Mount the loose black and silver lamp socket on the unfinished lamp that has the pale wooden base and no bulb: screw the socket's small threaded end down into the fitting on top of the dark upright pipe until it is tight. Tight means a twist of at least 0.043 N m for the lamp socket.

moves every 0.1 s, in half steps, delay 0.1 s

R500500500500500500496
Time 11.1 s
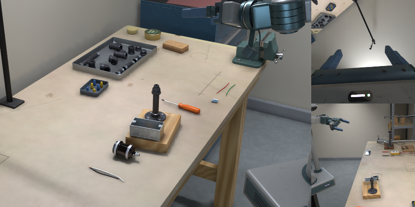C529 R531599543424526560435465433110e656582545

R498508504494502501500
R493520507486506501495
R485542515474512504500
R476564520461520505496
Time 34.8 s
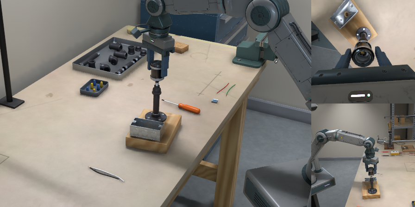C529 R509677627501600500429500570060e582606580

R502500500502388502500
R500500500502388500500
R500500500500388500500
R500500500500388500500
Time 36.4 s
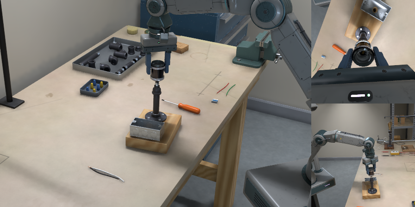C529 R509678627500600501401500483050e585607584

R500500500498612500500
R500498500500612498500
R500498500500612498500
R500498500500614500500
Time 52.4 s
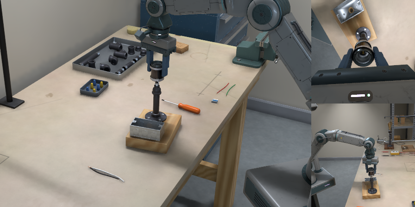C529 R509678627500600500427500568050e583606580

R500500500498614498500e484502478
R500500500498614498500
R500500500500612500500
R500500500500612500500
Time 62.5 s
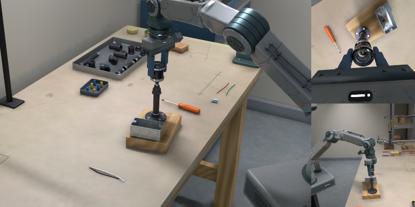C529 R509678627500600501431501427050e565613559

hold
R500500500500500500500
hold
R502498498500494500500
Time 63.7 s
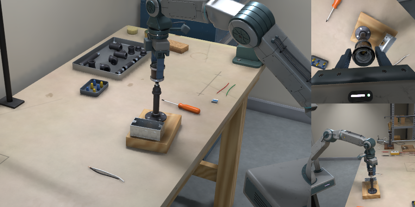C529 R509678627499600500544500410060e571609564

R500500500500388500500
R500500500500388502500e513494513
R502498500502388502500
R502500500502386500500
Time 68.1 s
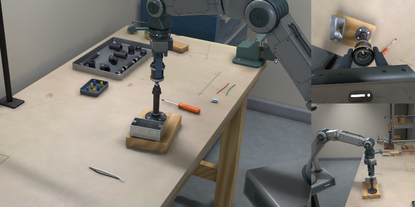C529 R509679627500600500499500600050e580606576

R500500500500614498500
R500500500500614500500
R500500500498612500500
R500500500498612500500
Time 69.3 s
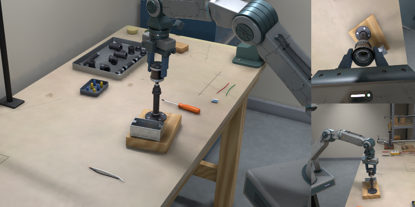C529 R509679627500600500564500423050e571609565

R500500500498612500500
R500500502498612498500
R500500502498612498500
R500500502498612500500e479516482
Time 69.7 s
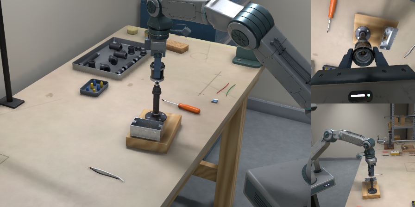C529 R509679627500600500488500401050e568611561

R500500500500592500500
R500500500500550500500
hold
hold
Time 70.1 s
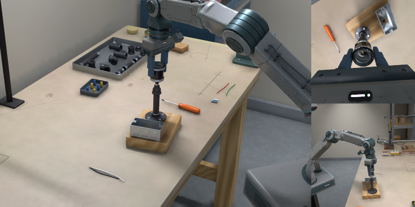C529 R509679627500600501432500427050e565614558

hold
R500500502498500500510
hold
R500500500500500500500
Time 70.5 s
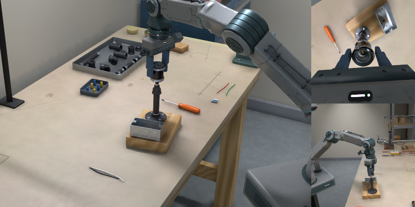C529 R509679627500600500432500427060e565614558

hold
R500498500500480500500
R502500502500436500500
R502500502502402500500
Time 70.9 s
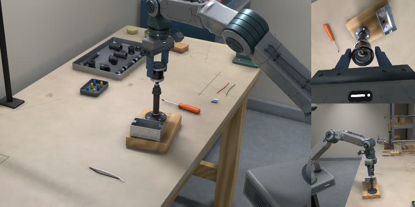C529 R509679627500600500440500420060e565614559

R500500498502390502500
R500500498500388502500
R500500500500388500500
R502498500502388500500
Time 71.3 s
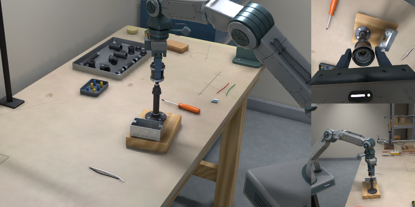C529 R509679627500600500515500401060e568611562

R500498498502388502500
R500500500500388502500
R502500502500388500500e511496515
R502500500500388500500
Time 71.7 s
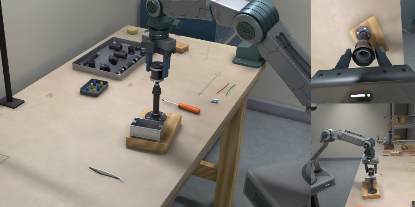C529 R509679627500600500582500443060e572609566

R500500496500386500500
R500500500502386502500
R500500502502388502500
R502498500500388500500
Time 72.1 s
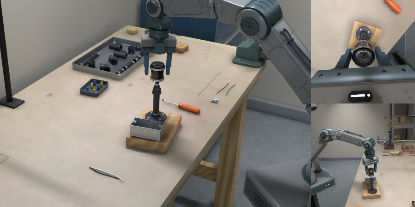C529 R509679627500600500598500522060e575607569

R502498500500388500500
R500500500500388500500
R500500500502388502500
R500500500502388502500
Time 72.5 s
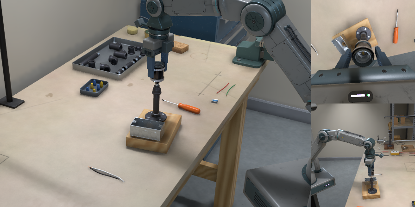C529 R509679627500600500551500586060e578607574

R502500500500388500500
R502500500500388500500e507502513
R500500500500388500500
R500500498500388502500
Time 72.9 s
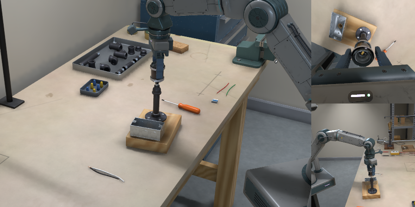C529 R509679627500600500472500596060e580606577

R502500500500388502500
R500500502502388502500
R500500500502388500500
R500500498500388500500
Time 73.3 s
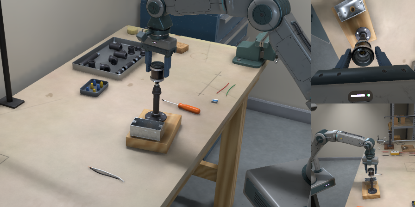C529 R509679627500600500411500546060e583606581

R500500500500388500500
R500500500500386502500
R500500500500386502500
R502500500500408500500
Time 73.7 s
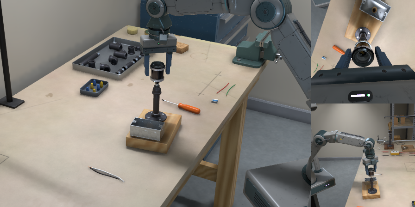C529 R509679627500600500406500466060e585607585

R502500500500452500500
hold
hold
R500498500500500500488
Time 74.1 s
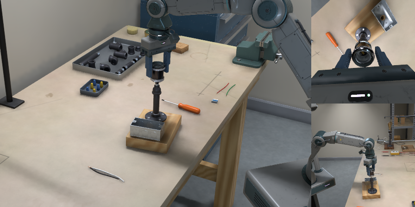C529 R509679627500600500421500438060e587608587

hold
R500500500500506500500
R500500500500542500500
R500500500500584500497
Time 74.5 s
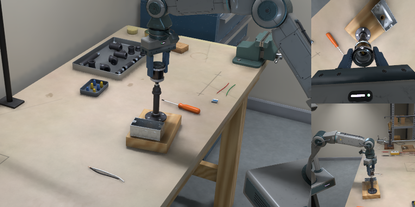C529 R509679627500600500419500442050e587608587

R500500500500608500500e486492475
R500500500500612500500
R500500500500612498500
R500500500500612498500
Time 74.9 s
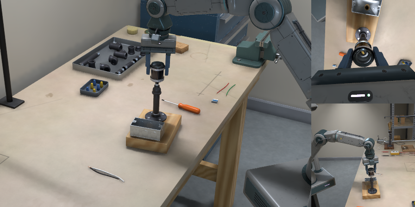C529 R509679627500600500401500514050e584606583

R500500500500612500500
R500500500500614500500
R500500500498614500500
R500500500498612498500
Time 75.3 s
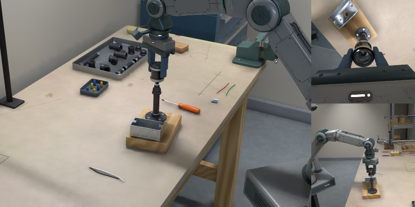C529 R509679627500600500443500582050e582606579

R502500500498612498500
R500500500500612498500
R500500500500612500500
R500500500498612500500e484504478
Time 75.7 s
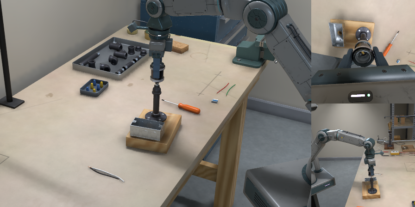C529 R509679627500600501521499598050e579606576

R500500500498614500500
R500500500498614498500
R500500500498612500500
R500500500498612500500
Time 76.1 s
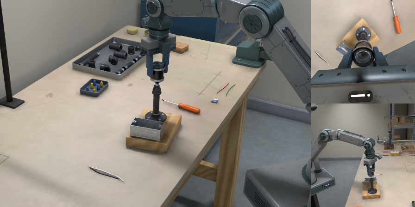C529 R509679627500600500586500551050e576607571

R500500500500612500500
R500500500500612500500
R500500500500612500500
R500500500498614500500
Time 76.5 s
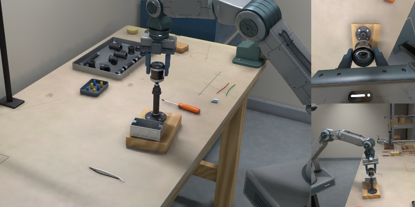C529 R509679627500600500596500473050e574608568

R500500500498614500500e480512480
R500500500498612500500
R500500500500612498500
R500500502498612498500
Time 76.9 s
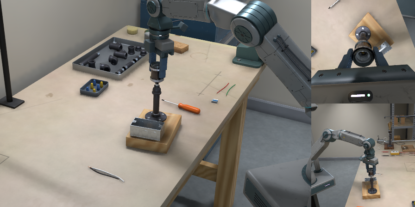C529 R509679627499600500546500411050e570610564

R500500502498600498500
R500500500500584500500
R498500500500568500500
R500500502498556500500
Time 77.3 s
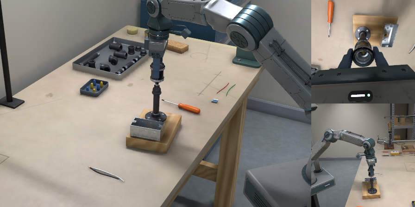C529 R509679627500600501479501402050e567612561

R500500502498544500500
R500500502500536500500
R500500502500522500500
hold
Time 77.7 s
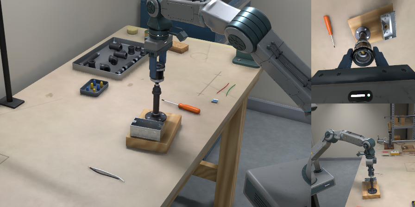C529 R509679627500600501451500413050e566613560

R500500500
hold
R500500500500500500525
hold
hold
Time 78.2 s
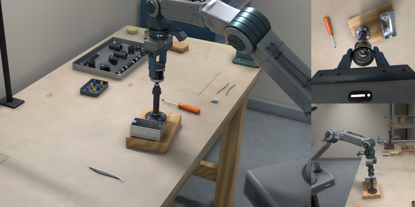C529 R509679627500600501450500414068e566613560

hold
R502498500500500500503
R500486500500500502500
R500470500503500506500
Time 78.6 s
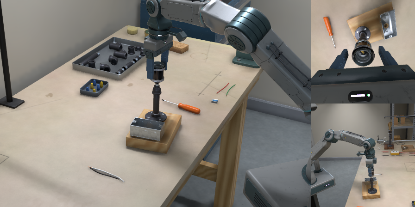C529 R509678627499600500450500414078e566613560

R500448502507502511500
R502434500511502517500
R502434498514502523500
R506444497518502526503e548446452
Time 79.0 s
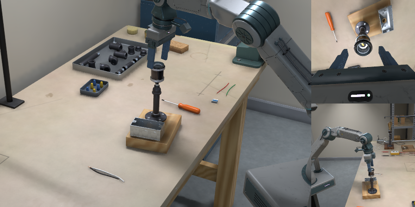C529 R508667627490599506449500414078e570607557

R508456495519502530500e557446449
R511466493519502532500
R515468493519504532500
R513466493521504532500
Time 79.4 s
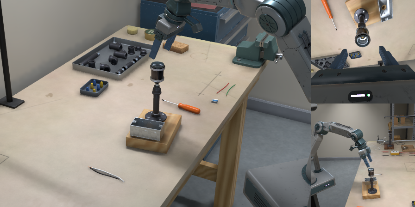C529 R510659626469593520448501415081e583596548

R513466493521504532500
R513466491519504532500
R513466493519504532500
R511468493517504530500
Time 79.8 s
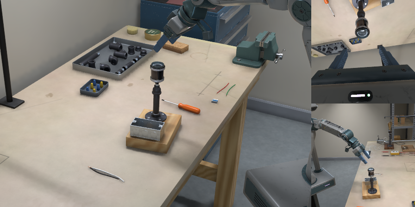C529 R513651624449579534445501416081e599587542

R510476497514502523500
R506484499511502515500
R502492498
R500498498502500502500
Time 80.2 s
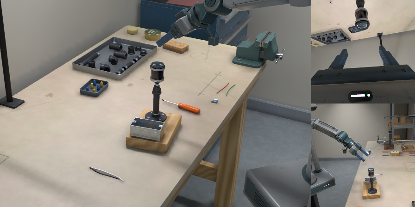C529 R514647623439567542444500417081e613583542

R500500500
hold
hold
hold
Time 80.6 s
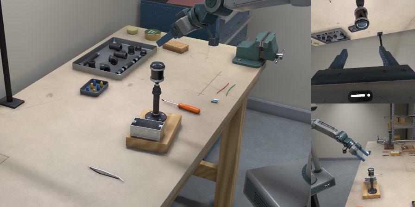C529 R514646623438567542444500417081e614582542

hold
hold
hold
hold
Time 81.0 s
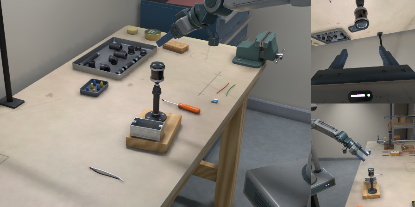C529 R514646623438567542444500417081e613582542

hold
hold
hold
hold
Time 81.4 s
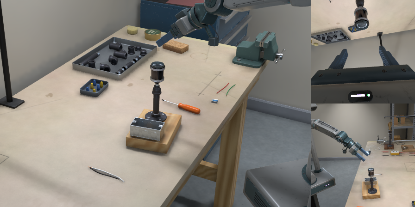C529 R514646623438567542444500417081e613582542

done
